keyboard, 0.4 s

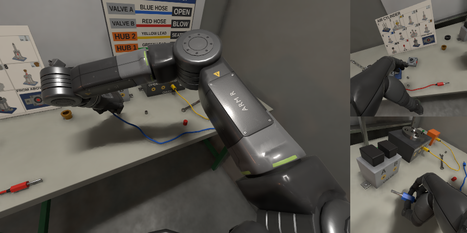R -211 375 389, -23 95 23, 73 1 69, 4, tips 18 33 106, 18 58 107, 6 45 62, -10 43 56, -22 42 51. L -430 191 27, 23 95 21, 67 0 -74, 96, tips 15 12 123, 21 -106 124, 4 -106 125, -13 -107 122, -28 -104 102. Base. Head -33 36. Camera 431, 7 70 71, 99 -10 0

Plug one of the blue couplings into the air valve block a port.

R> d6 f18 w20 e13 x4
